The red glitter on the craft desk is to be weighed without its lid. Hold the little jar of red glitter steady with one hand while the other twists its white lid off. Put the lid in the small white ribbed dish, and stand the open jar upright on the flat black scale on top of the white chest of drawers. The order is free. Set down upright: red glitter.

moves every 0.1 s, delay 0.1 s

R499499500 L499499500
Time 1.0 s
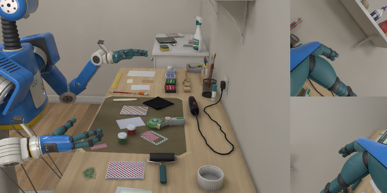C523 R457611453562488578578503438096t515488623i521606624m504606625e335649452 L492593599551489415415503448096t515512623i521394624m504394625e393660647

R499496500 L499496500
R499490500e500492500 L499490500e500492500
R499482501e500483501 L499482501e499483500
R499475501e500476500 L499475501e500476500
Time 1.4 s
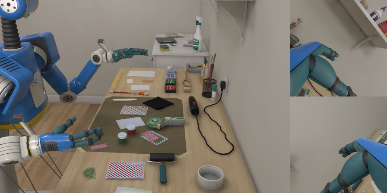C523 R457608453562488578578503438096t515488623i521606624m504606625e335646452 L492589599551489415415503448096t515512623i521394624m504394625e393657647

R499470501e500473496 L498470501e504475501
R499471500e500475497 L499472500e503476501
R499474500e500477499 L499475500e501477500
R499476500e500477501 L499476500e500477500
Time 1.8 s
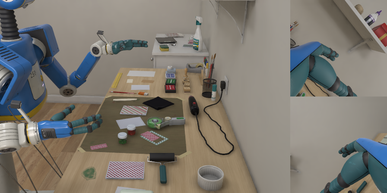C523 R457597453562488578578503438096t515488623i521606624m504606625e335636451 L492579599551489415415503448096t515512623i521394624m504394625e394647647

R498476501e500477500 L498475501e500477500
R498477501e500478501 L498476501e499478500
R499478501e500479502 L499478501e498478500
R499482500e500481505 L499483500e494479499
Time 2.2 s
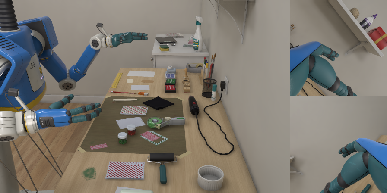C523 R457589453562488578578503438096t515488623i521606624m504606625e335630451 L492571599551489415415503448096t515512623i521394624m504394625e394641647

R499490500 L499491500
hold
hold
hold
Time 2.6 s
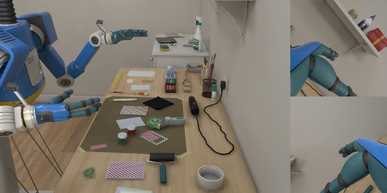C523 R457586453562488578578503438096t515488623i521606624m504606625e335625452 L492568599551489415415503448096t515512623i521394624m504394625e392635647

hold
hold
B502503500
B509513500
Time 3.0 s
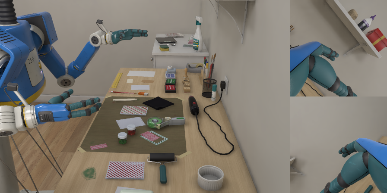C523 R457586453562488578578503438096t515488623i521606624m504606625e335625452 L492568599551489415415503448096t515512623i521394624m504394625e393636647

B517525500
B523535500
B525537500
B521531500
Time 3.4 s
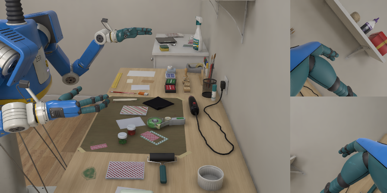C523 R464586463562488578578503438096t515488623i521606624m504606625e340624461 L499568609551489415415503448096t515512623i521394624m504394625e398635656

B512518500
hold
hold
hold
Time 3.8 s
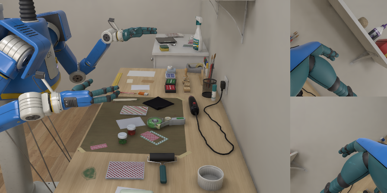C523 R468586472562489578578502438096t515488623i521606624m504606625e346625470 L503568619551488415414503448096t515512623i521394624m504394625e404636665

hold
hold
hold
hold
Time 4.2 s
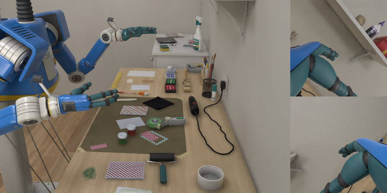C523 R469586471562488578578503438096t515488623i521606624m504606625e346625470 L503568617551489415415503448096t515512623i521394624m504394625e404636665

hold
hold
hold
hold
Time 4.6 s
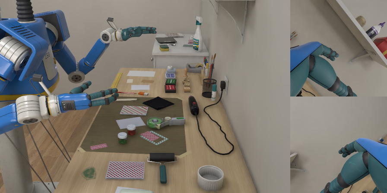C523 R468586471562488578578503438096t515488623i521606624m504606625e346625470 L503568617551489415415503448096t515512623i521394624m504394625e404635665

Lm500502500
Li498500500m500519499
Li496500500m500544485
Li495500500m501554462
Lm502540457
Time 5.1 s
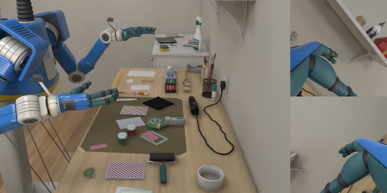C523 R468586471562488578578503438096t515488623i521606624m504606625e346625470 L503568617551489415415503448091t515512623i519394624m504417622e404635665

Li498500500m502517470
hold
Lm500501494
Rt500501500i500499500m500499500 Lt500499500i500501500m500500495
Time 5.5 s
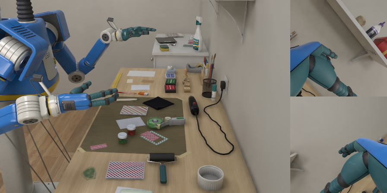C523 R468586471562488578578503438096t515488623i521606624m504606625e346625470 L503568617551489415415503448072t515512623i516395624m506456579e404636665

R500501505498498499500t500512501i500488501m500488500 L497503498t500488501i500511501
R503506512494496498500t500512501i500486501 L495511495501501501500t500487501i500513501
R506511520490493497500t500514501i500487500m500488500 L494518492502501501500t500486501i500515501
R508515527486490497500t500512500i500488500m500488500 L493520491503501501500t500491500i500503500
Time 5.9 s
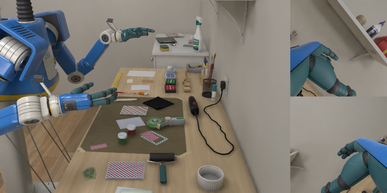C523 R469587473560490580580500440083t515498624i521594625m504597625e347626470 L502570616551489415414503448057t515502624i516405625m506456574e402636664

R510518531484488496500t500511500i500495500m500488500 L492524489503502501500t500488500i500512500m500500499
R510518532483488496500t500505500i500495500m500495500 L491527487503502502500t500495500i500505500m500500501
R510518533483488496500t500501500i500499500 L490529486503502502500t500487500i500513500m500500499
R510518533483488496500t500507500i500494500m500499500 L489529486503502502500t500501500i500499500m500500501
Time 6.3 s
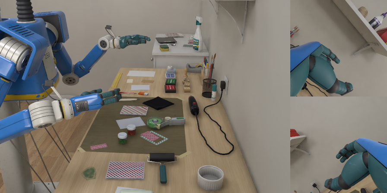C523 R472595485547504588587485454060t515510624i521585625m504584625e354631471 L500580612549494413413503450039t515490624i516417625m506456574e395639663

R510518533484488496500t500499500i500499500m500499500 L490530486504502502500
R510519533483488496500t500507500i500495500m500496500 L490531486504502502500
R510518533483489496500t500498500i500501500m500498500 L490530486504502502500
R510518533483489496500m500499500 L490530487503502502500
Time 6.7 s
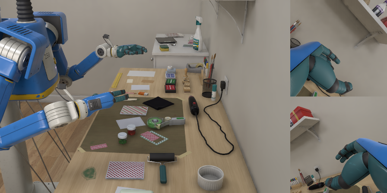C523 R476604498533523592592471474055t515513625i521581625m504583625e363633469 L496592606547499412412503453039t515490624i516416625m506456575e387641661

R509518534483488496500 L490530486503502502500
R509518534483488496500 L490530486503502502500
R510517534484488496500 L490529486504502502500
R510517534484489496500 L490530486504503502500
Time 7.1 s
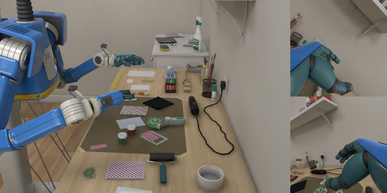C523 R480612511520543588593462497056t515511625i521582625m504582625e372633465 L492605600545504411411503455040t515491624i516416625m506456575e379642658

R509518534483489496500 L490530486504503502500
R509519535483488496500 L490531486503502502500
R509518535483488496500 L490530486503502502500e488499499
R510518535483488496500 L490530486503502502500
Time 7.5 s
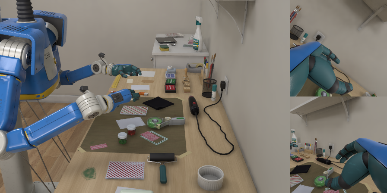C523 R484622526508563577588460524056t515511625i521582625m504582625e388631461 L488619594542510410409503458040t515491624i516416625m506456575e372642657

R509518535483489496500 L490529486504502502500
R509518535483488496500 L491530486504502502500
R507518533484488496500 L491529486504502502500
R506519531484488496500 L492530486503502502500
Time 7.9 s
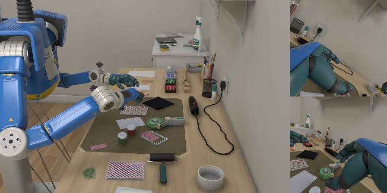C523 R488629538501577564582463544056t515511625i521582625m504582625e399630461 L485630589540516410408502460040t515491624i516416625m506456575e369642656

R503519527484489496500 L494529486503502502500
R501517522483488495500 L495529486504502502500
R499515517483488495500 L496527486504503502500
R498513513484489496500 L497526486504503502500
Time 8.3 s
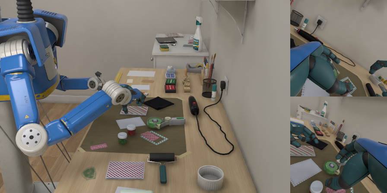C523 R490638548497589545571471564056t515511625i521582625m504582625e413628463 L482643583537521409407502463040t515491624i516416625m506456575e368642653

R496513512484488496500 L499525486504502502500
R495512510483488496500 L500524486504502502500
R494512508483488496500 L501522488504502502500
R494513507484489496500 L502520489504502502500
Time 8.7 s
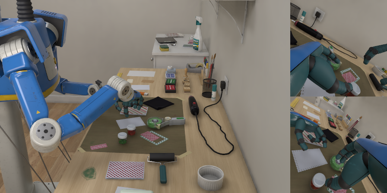C523 R489644552496597522558484580056t515511625i521582625m504582625e422624465 L482654577533527410406501466040t515491624i516416625m506456575e370644651

R494512506486490496500 L502517491503502502500
R494508504489492497500 L502515491503502502500
R496504502493495498500 L501511494
R497501501
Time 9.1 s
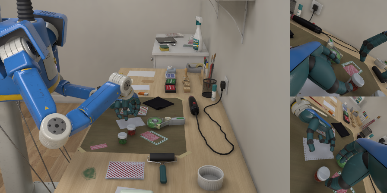C523 R487649553500600503546498589056t515511625i521582625m504582625e429622467 L483662573530532410405500469040t515491624i516416625m506456575e373645649

L500500500
hold
hold
hold
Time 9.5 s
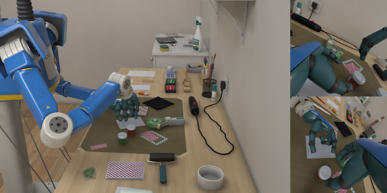C523 R487650553500600500544500590056t515511625i521582625m504582625e430621467 L483663572529533410405500469040t515491624i516416625m506456575e374645649

hold
R499498501 L498498500
R498498501 L498497501
hold
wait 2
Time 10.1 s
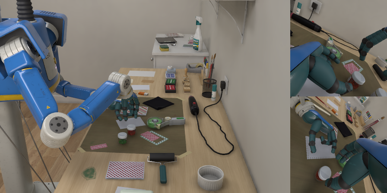C523 R486650553500600500544500590056t515511625i521582625m504582625e430621467 L483663572529533410405500469040t515491624i516416625m506456575e373645649

R500506502500495500500t500501500i500499500m500499500 L502507489
R500514503500490500500t500506500i500496500m500498500 L504515478t500491500i500509500m500500498
R501520504500486500500t500501500i500499500m500499500 L506518470t500496500i500504500m500500499
R501521503500486500500t500506500i500496500m500497500 L507516471t500488499i500512499m500500499
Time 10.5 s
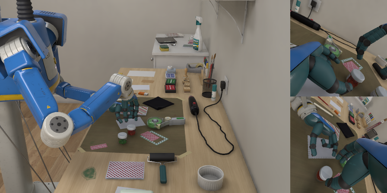C523 R486654554500600500536500593051t515514625i521580625m504581625e431621468 L484667567529532410405500469034t515487625i516421626m506456574e375647642

R501518502500490500500t500499500i500501500m500499500 L506511475t500501500i500499500m500500501
R499516502500494500500 L505507480t500502500
R499514501m500501500 L504503483
R498513501 L504502485
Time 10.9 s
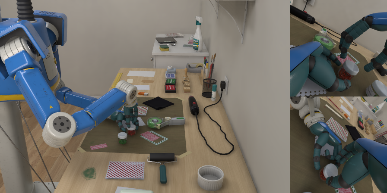C523 R487660555500600500524500597050t515515625i521580625m504579625e431622469 L487671558529532410405500469030t515484624i516422625m506456574e378648635

R499507500 L503500490
hold
hold
Rt500506500i500494500m500494500 Lt500495500i500505500
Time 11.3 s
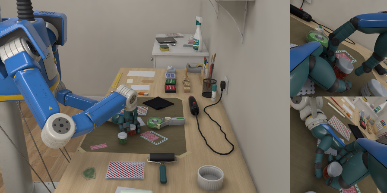C523 R487664555500600500524500597052t515514625i521580625m504580625e430623470 L488672554529533410405500469033t515486624i516421625m506456574e379649631

Rt500512500i500488500m500488500
Rt500512500i500488500m500488500 Lt500495500i500505500
Rm500496500 Lt500496500i500505500
Rt501513497i500494498m500497498 Lt500496500i500505500
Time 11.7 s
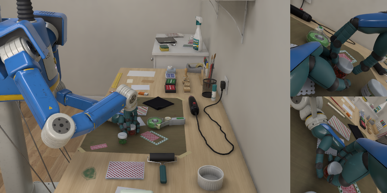C523 R487664555500600500524500597036t515521625i521571626m504572626e430623470 L488672554529533410405500469026t515482624i516425626m506456574e379649631

Rt502528491i499485495m500492496 Lt500496500i500505500
Rt504538485i499478492m500487495 Lt499496500i499505500
Rt503535486 Lt499496500i499501500
Rt503537486i499475492m501484495 Lt500499500i500502500
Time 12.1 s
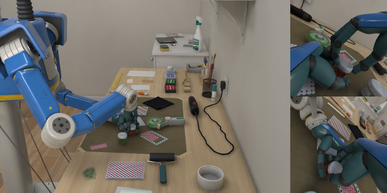C523 R487664555500600500524500597033t516524624i521571625m504572625e430623470 L488672554529533410405500469020t515478625i515430626m506456574e379649631

Lt501486497i502516496m500500498
Lt503472491i505530489m500500497
L499499500t504463485i506537483m500500497
Lm500500497
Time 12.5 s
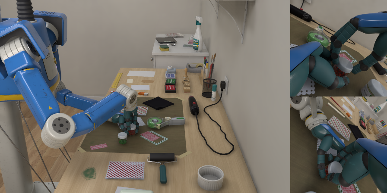C523 R487664555500600500524500597033t516523624i521570625m504572625e430623470 L488672554529533410405500469016t515475624i517432626m506456573e379649631

R500499500499500500500 Lt504465485i504536483m500500497
Li505536483m500500497
Lm500500497
hold
